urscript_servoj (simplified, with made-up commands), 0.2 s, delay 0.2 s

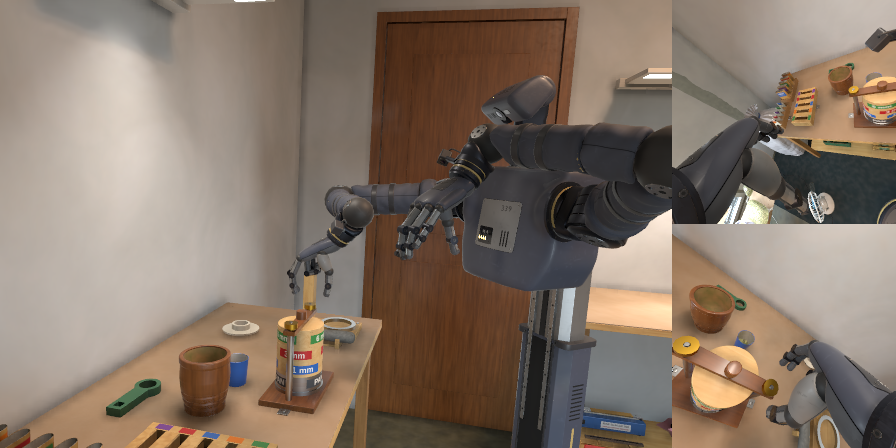R joints 83 44 -88 121 51 -107 114, 485 -204 223, 0 0 -100, 74 -67 0, 63, tips 14 8 124, 24 86 125, 6 86 125, -10 41 61, -22 40 54. L joints 115 50 -88 136 80 -91 85, 401 143 382, 0 0 -100, -100 0 0, 96, tips 15 12 123, 21 -106 124, 4 -106 125, -13 -107 122, -28 -104 102. Torso joints 747. Base. Camera 914 846 528, -42 -90 -12, -91 42 4
right: servoj([1.4408, 0.7738, -1.5415, 2.1074, 0.8863, -1.8598, 1.9857])
right: rq_move(88)
right: set_thumb([0.014, 0.008, 0.124])
right: set_index([0.024, 0.086, 0.125])
right: set_middle([0.006, 0.086, 0.125])
right: set_ring([-0.010, 0.041, 0.061])
right: set_little([-0.022, 0.040, 0.054])
left: servoj([2.0143, 0.8764, -1.5365, 2.3663, 1.4048, -1.5797, 1.4881])
left: rq_move(0)
left: set_thumb([0.015, 0.012, 0.123])
left: set_index([0.021, -0.106, 0.124])
left: set_middle([0.004, -0.106, 0.125])
left: set_ring([-0.013, -0.107, 0.122])
left: set_little([-0.028, -0.104, 0.102])
set_torso([0.747])
set_base([0.000, 0.000, 0.0000])

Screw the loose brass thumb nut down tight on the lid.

right: servoj([1.6824, 0.8661, -1.6234, 2.2669, 1.0494, -1.7810, 1.8879])
right: rq_move(68)
right: set_thumb([0.015, 0.003, 0.124])
right: set_index([0.024, 0.090, 0.125])
right: set_middle([0.006, 0.090, 0.125])
right: set_ring([-0.010, 0.040, 0.066])
right: set_little([-0.021, 0.039, 0.059])
left: servoj([2.0175, 0.8745, -1.5345, 2.3619, 1.4091, -1.5811, 1.4855])
set_torso([0.746])
set_base([0.000, 0.000, -0.0001])
